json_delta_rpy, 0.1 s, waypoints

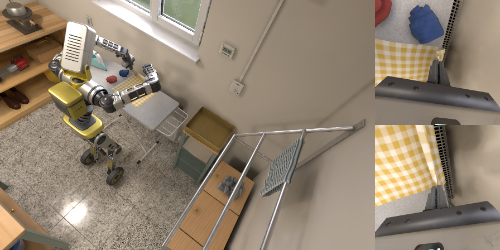R 571 -146 985, 33 -1 -94, 94 -2 33, 2. L 573 103 986, 33 0 -94, 94 -2 33, 3. Base. Camera -449 -926 2195, 56 20 -80, 55 -82 18

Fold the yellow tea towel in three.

{"right": {"position": {"x": -41.3, "y": 0.7, "z": -32.9}, "rotation": {"roll": 0.0, "pitch": 2.6, "yaw": 0.0}, "grip": 0.03}, "left": {"position": {"x": -41.0, "y": 0.4, "z": -31.9}, "rotation": {"roll": 0.0, "pitch": 2.6, "yaw": 0.0}, "grip": 0.03}, "base": {"forward": -0.2, "left": 0.1, "turn_left": 0.0}}
